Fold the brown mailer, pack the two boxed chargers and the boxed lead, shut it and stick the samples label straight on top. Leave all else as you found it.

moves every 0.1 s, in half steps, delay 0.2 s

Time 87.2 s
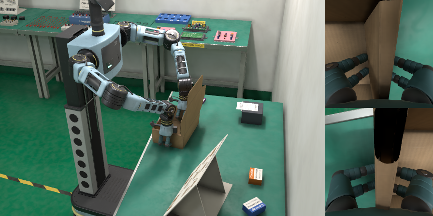C532 R498797639500600499538501593005t519492606i519514606m481513606r481492605e442703604 L522794695501600502541498591032t519522610i519473616m481472620r481519611e507703759

Ri500497499 Li500512490r500495495
hold
hold
Lt500498497i500508494m500508495r500495497
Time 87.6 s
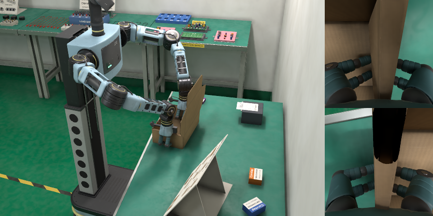C532 R497797639500600499538501593005t519493606i519514606m481513606r481492605e442703604 L522794695501600502541498591019t519516607i519481608m481481609r481515605e507703759

Lt500497497i500509494m500508495
Lr500494496
Li500509494m500509494
Lt500497497i500509494r500494496
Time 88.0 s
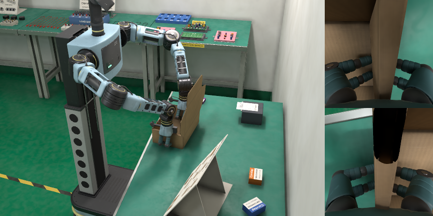C532 R497797639500600499538501593005t519493606i519514606m481513606r481492605e442703604 L522795695501600503541497591017t519516607i519482607m481482608r481514605e507703759

Lt500497496i500509493m500509493r500493495
Lt500496496i500509493
Li500510493m500509494r500492495
Lm500509494r500492494
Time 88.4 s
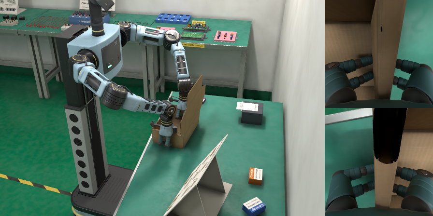C532 R497797639500600499538501593005t519493606i519514606m481513606r481492605e442703604 L522795695501600503540497591014t519515606i519484606m481484607r481514605e507703759

Li500510493m500509494
Lt500496495r500491493
Li500509493m500509494
Lt500495495r500491492
